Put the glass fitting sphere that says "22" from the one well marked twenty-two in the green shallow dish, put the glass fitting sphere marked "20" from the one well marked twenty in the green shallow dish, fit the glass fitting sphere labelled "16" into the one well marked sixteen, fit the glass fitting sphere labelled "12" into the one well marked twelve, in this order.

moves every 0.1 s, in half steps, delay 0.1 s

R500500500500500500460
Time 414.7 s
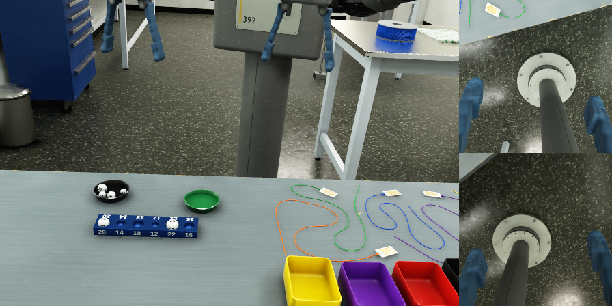C527 R447568488500600500407500536124e389520546 L539563471500600500407500536124e622505469

R504504488499500502460
R512510469497502500460
R522520440493504503500
R532530412492504504460
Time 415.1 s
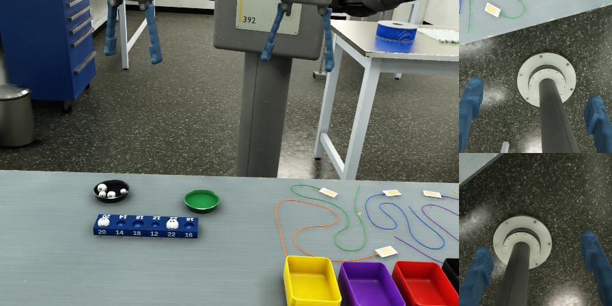C527 R448569485500600499407500537095e389520544 L539563471500600500407500536124e622505469

R538536393489506505460
R544542382488506506460
R545544376487506505473
R547544374485506507500
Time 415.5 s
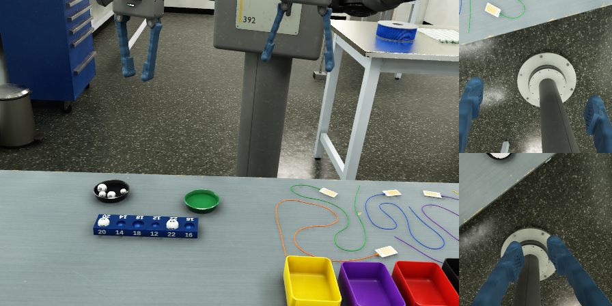C527 R455575468496600494408499540025e396522531 L539563471500600500407500536124e622504469

R548544372484506506500
R547546374484506506500e571530420
R547546374484506506500e575532423
R547546374485506507500e580532427
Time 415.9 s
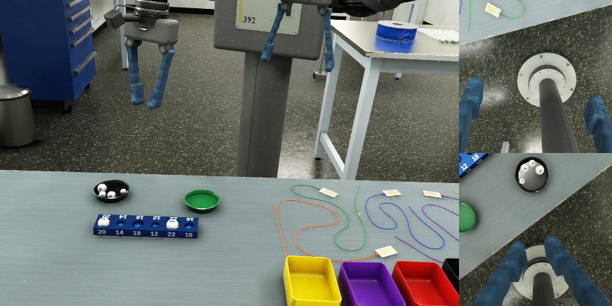C527 R462583446493599487410499543023e408525516 L539563471500600500407500536124e622504469

R545546373485506507500
R547546374484506506500
R545548373484506506500
R545550376484506506500
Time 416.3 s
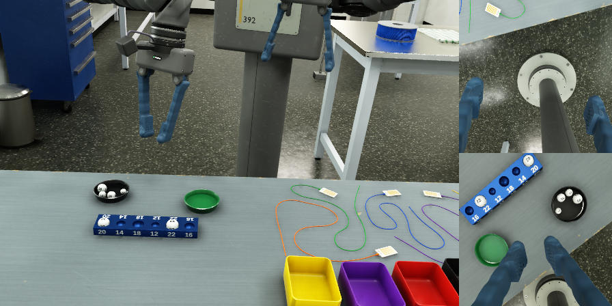C527 R470591425489597481412499547023e422530503 L539563471500600500407500536124e622504469

R543552379485506507500
R541552385487506505500
R534548402487504505500
R527544426488504504500
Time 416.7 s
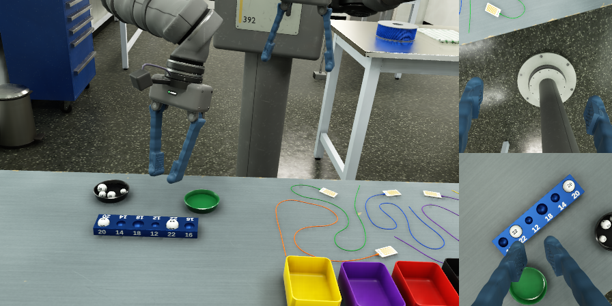C527 R478600404484596475413499550023e442535493 L539563471500600500407500536124e622504469

R516532453
hold
hold
R500500497497500500500
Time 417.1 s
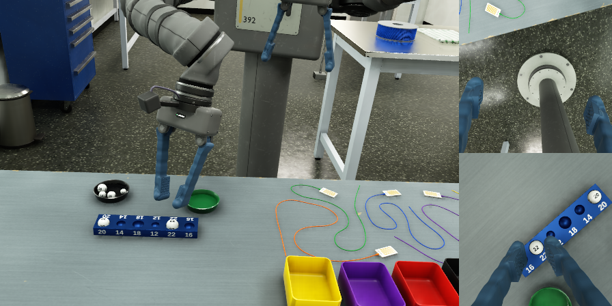C527 R480605397483594472414500551023e454539490 L539563471500600500407500536124e622504469

hold
R500500500
R500504500
R498518496
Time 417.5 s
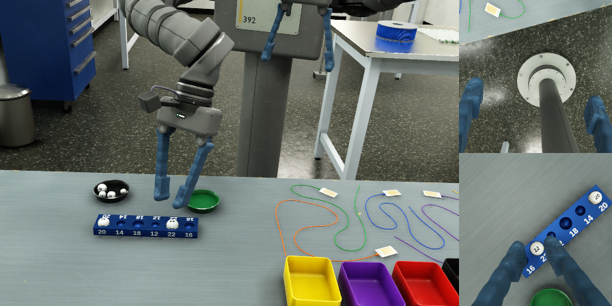C527 R480605397483594471414500551023e453539490 L539563471500600500407500536124e622505469

R497532491
R497544491
R499546492
R498542496
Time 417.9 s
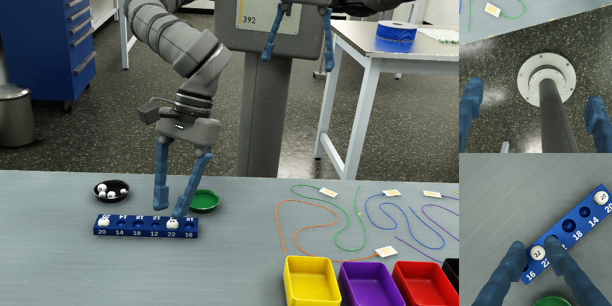C527 R480610395483594471414500551023e455541490 L539563471500600500407500536124e622505469

R498534499
R500526500
R500518500
hold
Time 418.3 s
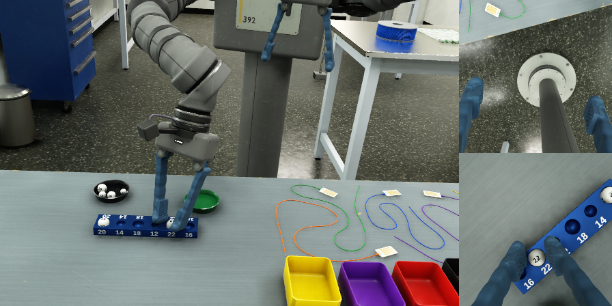C527 R480616395483594471414500551023e457545490 L539563471500600500407500536124e622504469

hold
R500506500500500500490
hold
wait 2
R500506500500500500497
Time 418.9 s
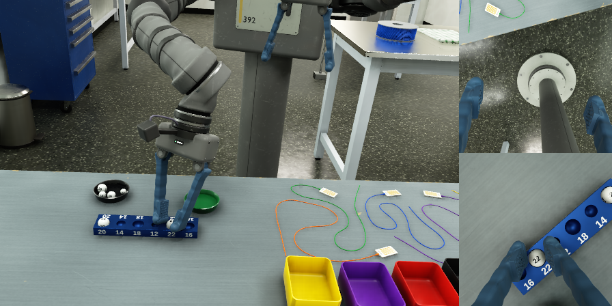C527 R480616395482594471414500551017e457545490 L539563471500600500407500536124e622505469

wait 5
R500496500
R502484501
R506466509
R513450524
R527450553
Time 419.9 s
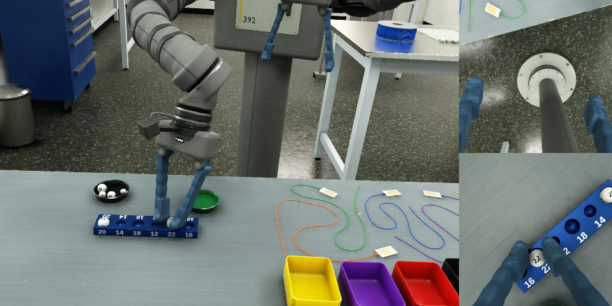C527 R480614395482594470414500551017e456544490 L539563471500600500407500536124e622505469

R540460579
R551478602
R555494607
R546508591
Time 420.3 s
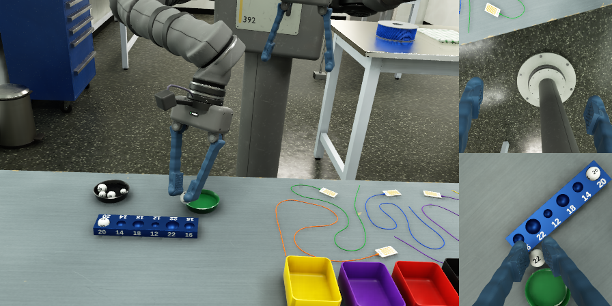C527 R486606407482594470414500551017e446539492 L539563471500600500407500536124e622505469

R535514568
R520514541
hold
hold
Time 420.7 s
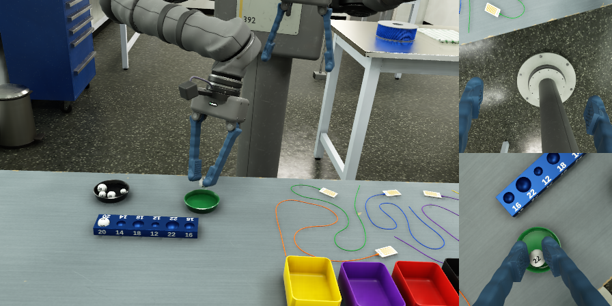C527 R493608420482594470414500551017e441538493 L539563471500600500407500536124e622505469

hold
hold
R500514500
R500526500
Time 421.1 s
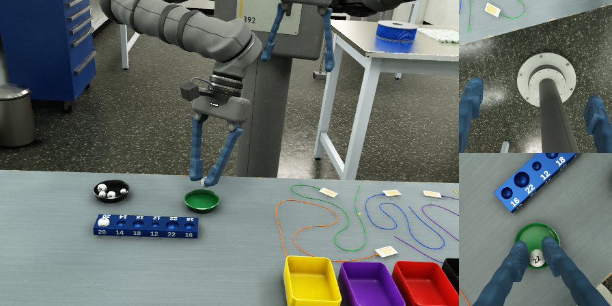C527 R493608420482594471414500551017e441538493 L539563471500600500407500536124e622505469

R500536500
R500534500
R500528500
R500520500500500500507
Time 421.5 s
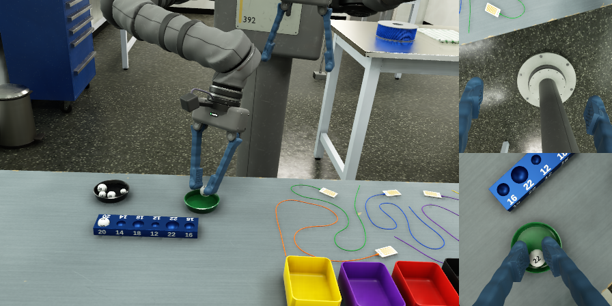C527 R493614420482594471414500551017e442541493 L539563471500600500407500536124e622504469

hold
R500504500
hold
hold
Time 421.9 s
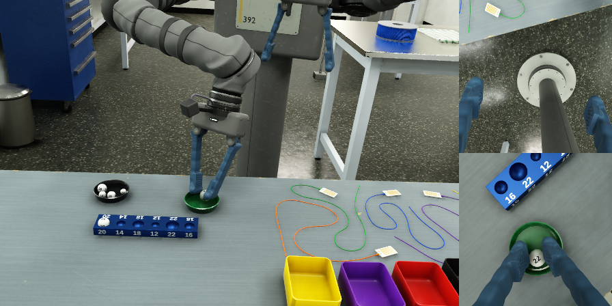C527 R493616420482594471414500551020e442542494 L539563471500600500407500536124e622504469

hold
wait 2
R500490500
R497476498e497492500
R485456490
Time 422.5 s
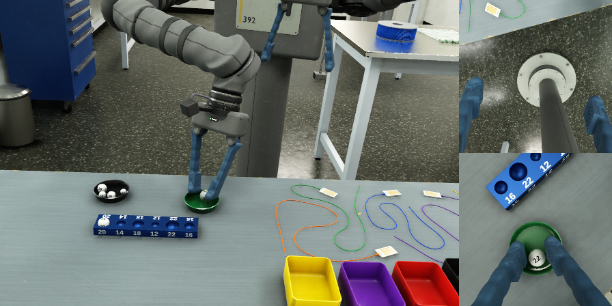C527 R493615420482594471414500551024e442542494 L539563471500600500407500536124e622505469

R468446480
R441444466
R416452453
R401466443
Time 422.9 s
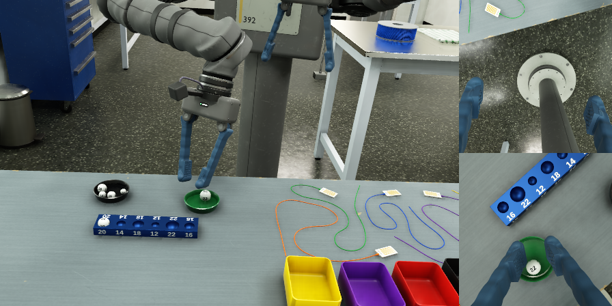C527 R487606416482594471414500551024e440538494 L539563471500600500407500536124e622505469

R393476440
R393484437
R391490439
R395498441
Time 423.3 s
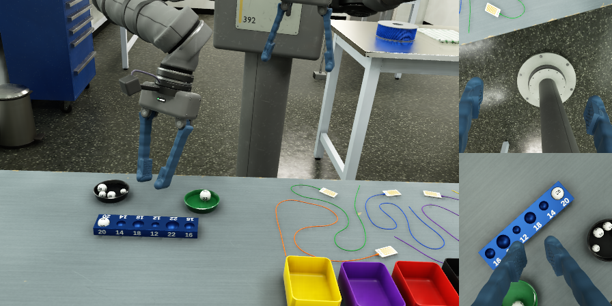C527 R469602406483594471414500551024e436535495 L539563471500600500407500536124e622505469

R406506446e506516499
R425514457
R446518469
R471512482
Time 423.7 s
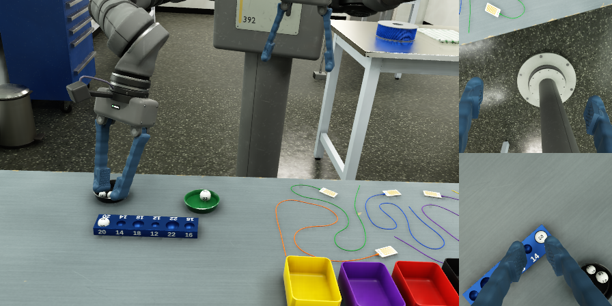C527 R453603397483594471414500551024e437537495 L539563471500600500407500536124e622504469

hold
R497502498
hold
hold
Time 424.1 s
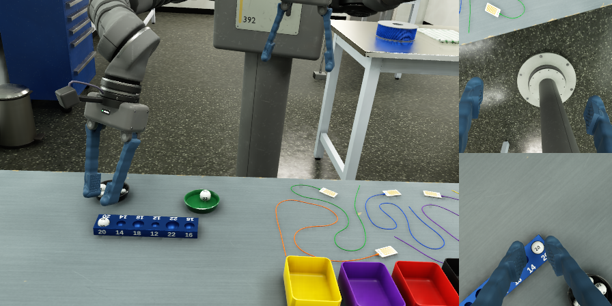C527 R451604396483594471414500551024e438538495 L539563471500600500407500536124e622504469

hold
R498516496
R496530492
R495544489
R496546492
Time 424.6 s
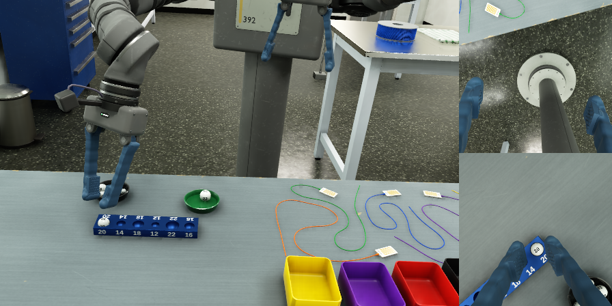C527 R450607395482594471414500551024e439539495 L539563471500600500407500536124e622505469

R498542496
R500536497
R500524497
R500518500
